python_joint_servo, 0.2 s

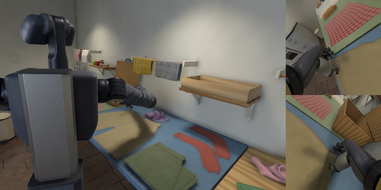R joints 54 49 -44 61 75 -58 -22, 662 -423 53, -1 0 -100, 94 35 -1, 42, tips 15 19 124, 21 75 125, 4 75 125, -12 76 122, -28 78 110. L joints 58 6 -68 81 17 -99 85, 593 -4 48, 0 0 -100, -90 -43 0, 43, tips 15 -18 124, 21 -76 125, 4 -76 125, -12 -76 122, -28 -77 109. Torso joints 668. Base. Camera -646 -141 556, 92 -28 -27, -28 -96 5
right.servo_j([0.934, 0.859, -0.771, 1.067, 1.312, -1.012, -0.384])
right.gripper.move(0.042)
right.move_thumb(0.015, 0.019, 0.124)
right.move_index(0.021, 0.075, 0.125)
right.move_middle(0.004, 0.075, 0.125)
right.move_ring(-0.012, 0.076, 0.122)
right.move_little(-0.028, 0.078, 0.110)
left.servo_j([1.009, 0.097, -1.195, 1.420, 0.303, -1.735, 1.484])
left.gripper.move(0.043)
left.move_thumb(0.015, -0.018, 0.124)
left.move_index(0.021, -0.076, 0.125)
left.move_middle(0.004, -0.076, 0.125)
left.move_ring(-0.012, -0.076, 0.122)
left.move_little(-0.028, -0.077, 0.109)
torso.move(0.668)
base.move(0.000, 0.000, 0.000)

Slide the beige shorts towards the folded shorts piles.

right.servo_j([0.934, 0.859, -0.771, 1.065, 1.312, -1.011, -0.385])
right.move_thumb(0.015, 0.018, 0.124)
right.move_index(0.021, 0.076, 0.125)
right.move_little(-0.027, 0.078, 0.110)
left.servo_j([1.008, 0.095, -1.196, 1.418, 0.301, -1.732, 1.484])
left.gripper.move(0.042)
left.move_index(0.021, -0.075, 0.125)
left.move_middle(0.004, -0.075, 0.125)
